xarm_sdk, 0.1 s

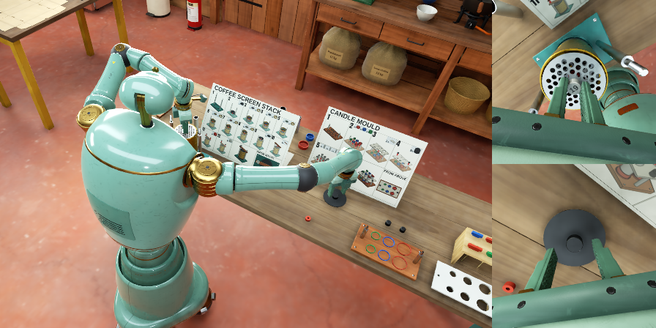R 521 -600 42, -1 0 -100, 73 -68 0, 52. L 370 59 182, 1 0 -100, -71 -71 -1, 19. Base. Camera -584 -692 1290, 61 29 -74, 49 -87 7
right.set_servo_cartesian([520.5, -599.9, 42.5, -179.9, 0.4, 46.8])
right.set_gripper_position(403)
left.set_servo_cartesian([370.0, 59.5, 182.1, -179.6, -0.2, -45.0])
left.set_gripper_position(145)
base.move(0.0, 0.0, 0.0)

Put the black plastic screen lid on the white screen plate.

right.set_servo_cartesian([521.1, -600.2, 25.1, -180.1, 0.4, 46.8])
left.set_servo_cartesian([370.2, 59.5, 170.3, -179.6, -0.3, -45.0])
left.set_gripper_position(6)
